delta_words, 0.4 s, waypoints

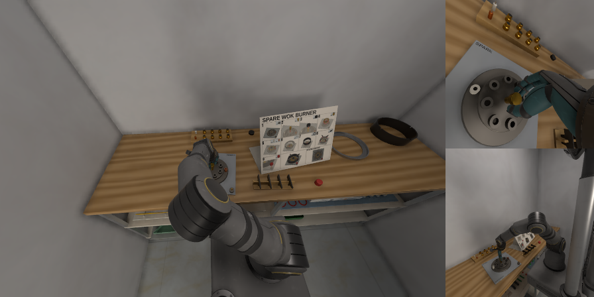R -53 630 424, -9 98 -19, 44 21 88, 29, tips 13 19 104, 20 60 105, 6 60 105. Base. Camera 693, 0 76 65, 100 0 0

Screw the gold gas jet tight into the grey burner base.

R up 1 ccw 2 close 7t500505500i500496500m500495500 B500501500
